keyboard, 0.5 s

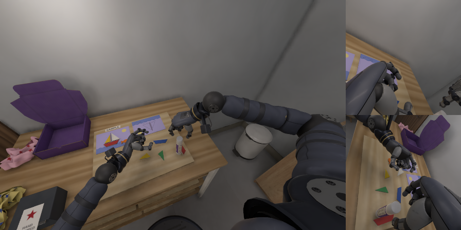R 33 466 340, 1 100 0, -98 0 20, 35, tips 15 13 125, 15 81 125, 7 44 74, -10 41 66, -22 39 60. L -107 500 351, 89 20 40, 40 2 -91, 36, tips 15 -12 112, 15 -82 112, 6 -43 74, -10 -40 66, -21 -39 60. Base. Camera 633, 0 71 71, 100 0 0

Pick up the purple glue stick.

R> x1 L> d20 f3 w13 q4 l7
